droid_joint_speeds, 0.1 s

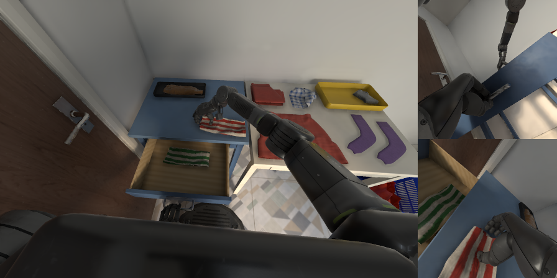R joints 65 -1 -69 41 86 -57 -58, 565 77 788, 5 0 -100, 9 100 0, 53, tips 15 13 124, 21 81 125, 4 81 126, -13 81 122, -28 84 109. L joints -32 25 -50 82 -132 -82 139, 152 152 689, 89 2 -45, -45 1 -89, 0, tips 15 -41 124, 20 -50 125, 4 -46 123, -13 -49 122, -29 -54 109. Torso joints 296. Base. Head 5 55. Camera 81 7 1374, 54 5 -84, 9 -100 0

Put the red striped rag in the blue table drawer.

[-0.01, -0.01, 0.00, -0.02, 0.00, 0.00, -0.02, 0.45, 0.000, 0.000, 0.000, 0.000, 0.000, 0.000, 0.000, 0.000, 0.000, 0.000, 0.000, 0.000, 0.000, 0.000, 0.000, 0.00, 0.00, 0.00, 0.00, 0.00, 0.00, 0.00, 1.00, 0.000, 0.000, 0.000, 0.000, 0.000, 0.000, 0.000, 0.000, 0.000, 0.000, 0.000, 0.000, -0.002, 0.017, -0.001, 0.000, 0.000, 0.000, 0.00, 0.00, 0.00]
